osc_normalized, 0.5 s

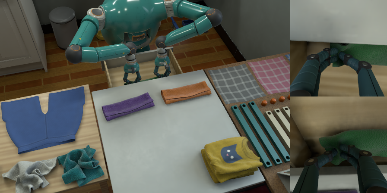R 408 -96 741, 24 -1 -97, 0 100 -1, 5, tips 0 -11 144, 12 11 145, -12 11 146. L 406 90 744, 24 0 -97, 0 -100 0, 1, tips 0 9 143, 12 -9 145, -12 -9 145. Base. Camera 1442 -349 1993, -58 19 -79, 28 96 2

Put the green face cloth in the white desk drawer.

[0.035, -0.003, -0.062, -0.006, -0.005, 0.001, 1.00, 0.000, 0.000, 0.000, 0.000, 0.000, 0.000, 0.000, 0.000, 0.000, 0.033, -0.002, -0.069, -0.001, -0.016, 0.000, 1.00, 0.000, 0.000, 0.000, 0.000, 0.000, 0.000, 0.000, 0.000, 0.000, 0.000, 0.000, 0.000]
